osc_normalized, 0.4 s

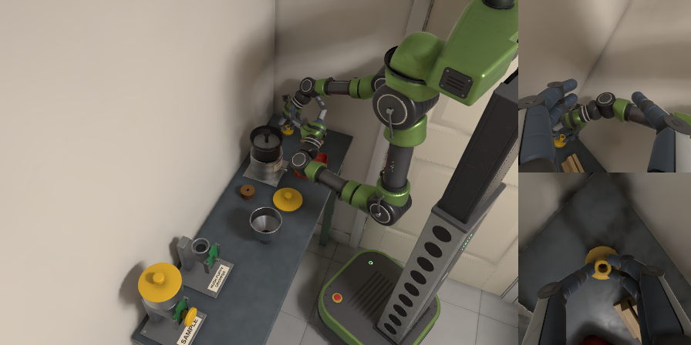R 686 -58 33, 20 -6 -98, -25 -97 0, 14, tips 0 -20 145, 12 11 146, -12 10 147. L 512 56 326, 82 -53 22, -57 -70 43, 78, tips 0 48 145, 12 -47 147, -12 -47 146. Base. Camera -268 1051 1376, 47 -46 -75, -70 -71 -1

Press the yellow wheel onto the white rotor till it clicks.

[-0.018, 0.021, 0.099, -0.005, 0.035, 0.001, 1.00, 0.000, 0.000, 0.000, 0.000, 0.000, 0.000, 0.000, 0.000, 0.000, -0.065, 0.054, -0.078, 0.093, -0.114, 0.146, -0.24, 0.000, 0.000, 0.000, 0.000, 0.000, 0.000, 0.000, 0.000, 0.000, 0.000, 0.000, 0.000]
